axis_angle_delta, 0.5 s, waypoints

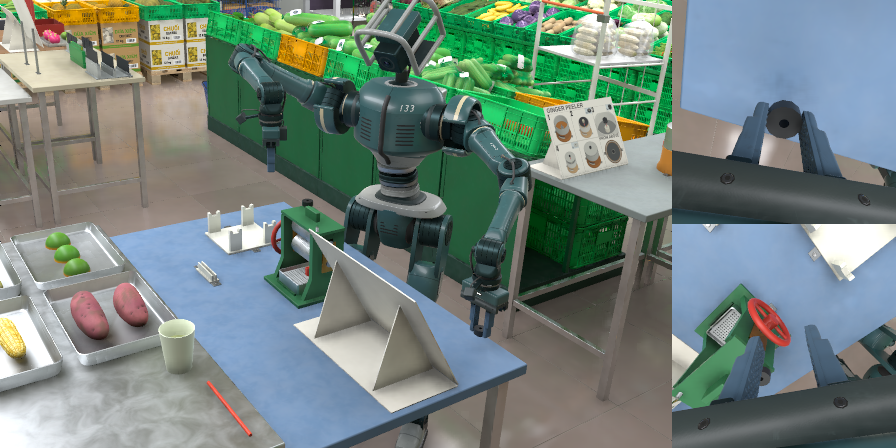R 427 -221 1162, 0 0 -100, -84 -54 0, 40. L 561 468 904, 1 1 -100, -39 -92 -1, 30. Base. Camera 2138 851 1861, -82 -41 -40, -46 89 3

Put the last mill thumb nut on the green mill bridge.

right position: -0.1 -0.1 -0.1
left position: -0.2 -14.4 6.2; rotation: -0.02 0.00 1.00 35.7; gripper: 0.0
